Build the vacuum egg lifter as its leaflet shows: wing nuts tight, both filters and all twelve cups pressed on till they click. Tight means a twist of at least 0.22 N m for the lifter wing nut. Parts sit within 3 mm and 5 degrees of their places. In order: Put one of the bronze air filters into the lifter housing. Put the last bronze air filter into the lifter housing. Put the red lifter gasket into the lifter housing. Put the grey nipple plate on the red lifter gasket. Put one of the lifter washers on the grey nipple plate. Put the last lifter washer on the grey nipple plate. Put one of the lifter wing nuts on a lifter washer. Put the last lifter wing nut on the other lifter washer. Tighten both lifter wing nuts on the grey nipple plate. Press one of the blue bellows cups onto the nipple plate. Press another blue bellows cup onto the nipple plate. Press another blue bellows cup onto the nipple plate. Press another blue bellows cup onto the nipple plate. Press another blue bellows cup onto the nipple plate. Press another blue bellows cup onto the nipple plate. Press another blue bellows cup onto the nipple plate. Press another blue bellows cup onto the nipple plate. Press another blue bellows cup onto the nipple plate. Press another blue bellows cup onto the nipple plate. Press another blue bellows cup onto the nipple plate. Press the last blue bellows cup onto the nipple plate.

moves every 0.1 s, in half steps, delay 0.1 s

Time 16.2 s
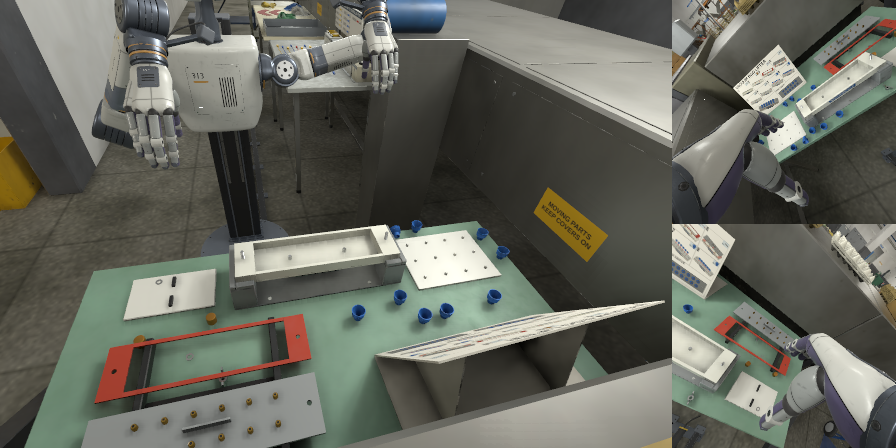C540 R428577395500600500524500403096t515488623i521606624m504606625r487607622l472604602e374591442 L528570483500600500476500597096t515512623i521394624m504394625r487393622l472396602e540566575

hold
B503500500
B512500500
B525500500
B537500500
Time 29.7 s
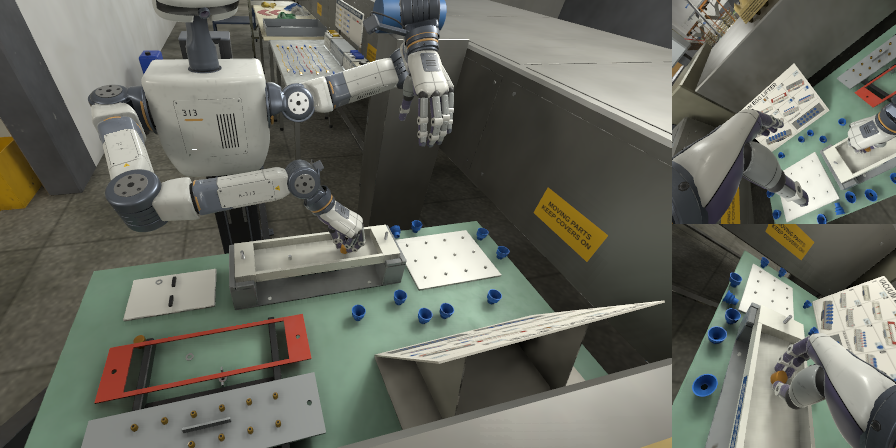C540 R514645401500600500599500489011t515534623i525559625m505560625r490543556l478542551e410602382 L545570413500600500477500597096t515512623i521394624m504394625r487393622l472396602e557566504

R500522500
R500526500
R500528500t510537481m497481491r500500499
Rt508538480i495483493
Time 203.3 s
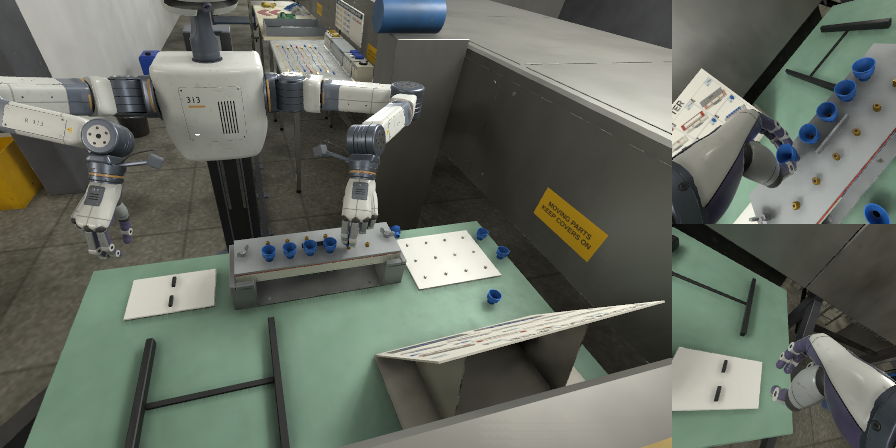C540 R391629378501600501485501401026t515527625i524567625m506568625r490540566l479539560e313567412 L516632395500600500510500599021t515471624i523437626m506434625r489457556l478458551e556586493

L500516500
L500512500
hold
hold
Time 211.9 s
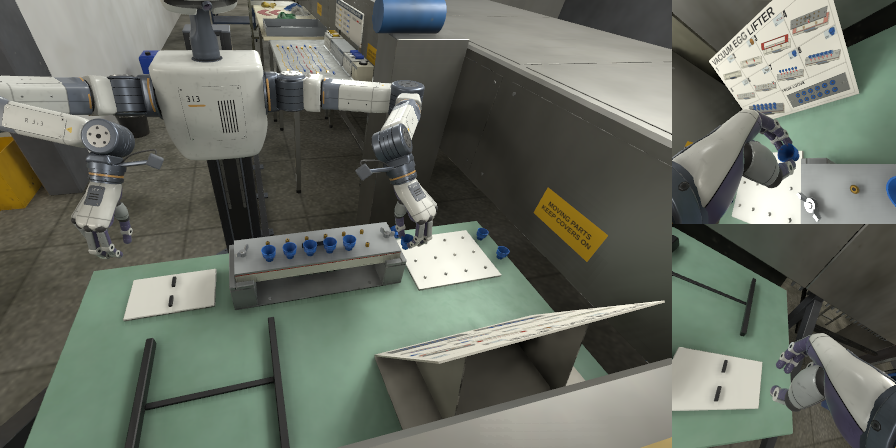C540 R391629378501600501485501401026t515527625i524567625m506568625r490540566l479539560e313566412 L547629394501600499437501578018t514470623i523436625m506437624r490457556l478459551e556585493

L396484521502512501500
L410490519500512502500
L442508514
L477522506
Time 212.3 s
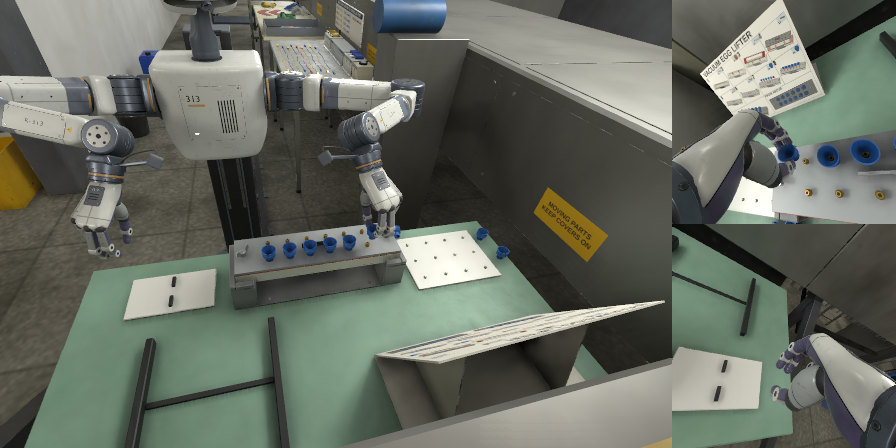C540 R391629378501600501485501401026t515527625i524567625m506568625r490540566l479539560e313566412 L530627397501600500443501582018t514470623i523436625m506437624r490457556l478459551e556583491

L496522501
hold
hold
hold
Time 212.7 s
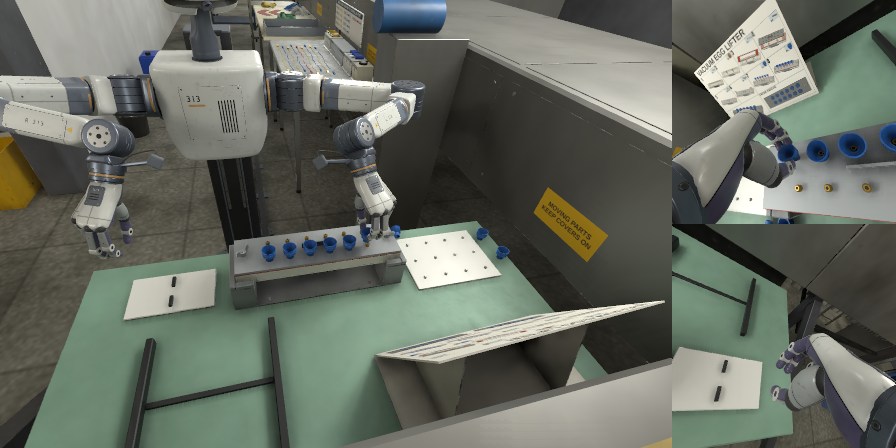C540 R392629378500600501485501401026t515527625i524567625m506568625r490540566l479539560e313566412 L527630398500600500444500583018t514470623i523436625m506437624r490457556l478459551e556584491

L504504499t503469487i498517494m499515494
L506510499t504467485i498518493m499516493
L508514500
L506516501
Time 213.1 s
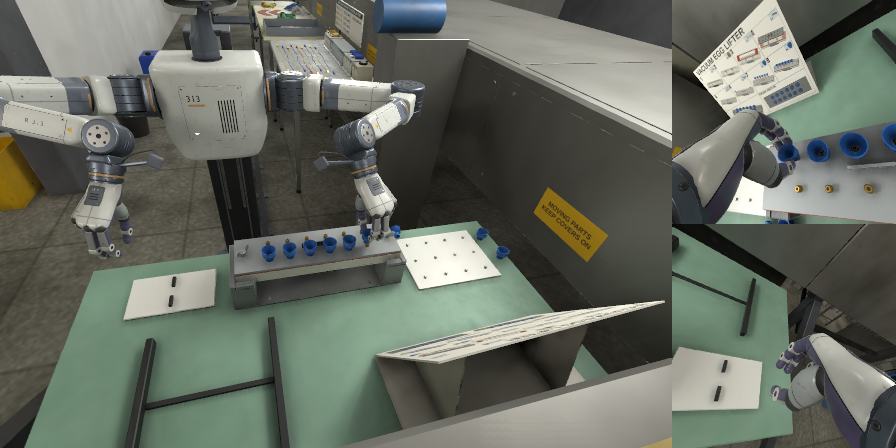C540 R391629378501600501485501401026t515527625i524567625m506568625r490540566l479539560e313566412 L527631398500600500444500583018t514469623i524436625m506437625r490457556l478459551e556585491

L504514499
L500514500
L500514500
hold
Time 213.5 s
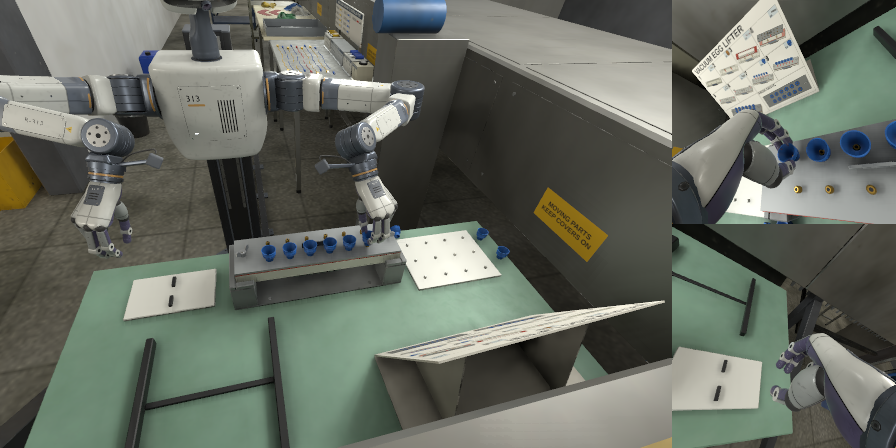C540 R391629378501600501485501401026t515527625i524567625m506568625r490540566l479539560e313566412 L528633398500600500444500583018t514470623i524436625m506437625r490457556l478459551e556585492

hold
hold
hold
L500508500t505463483i497520492m499518491
